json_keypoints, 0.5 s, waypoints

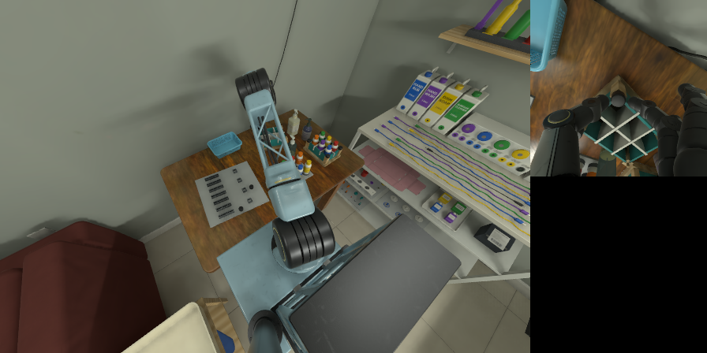R 860 -359 110, 0 -1 -100, 42 -91 1, 30, tips 0 -28 175, 30 103 172, 0 26 178, -30 102 172. Camera 0 163 948, 47 -32 -82, -56 -83 0
{"arm": {"points": [859.0, -358.3, 230.5, 848.9, -336.4, 110.3, 870.1, -382.2, 110.7], "thumb": [0.0, -27.7, 174.5], "index": [30.3, 102.8, 172.3], "middle": [0.0, 26.1, 177.8], "ring": [-30.3, 102.2, 172.5]}}

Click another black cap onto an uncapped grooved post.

{"arm": {"points": [799.1, -303.6, 263.8, 787.0, -279.8, 143.5, 813.1, -329.4, 144.1], "thumb": [0.0, -30.2, 175.5], "index": [30.3, 123.6, 157.7], "middle": [0.0, 28.8, 177.8], "ring": [-30.3, 123.9, 157.6]}}
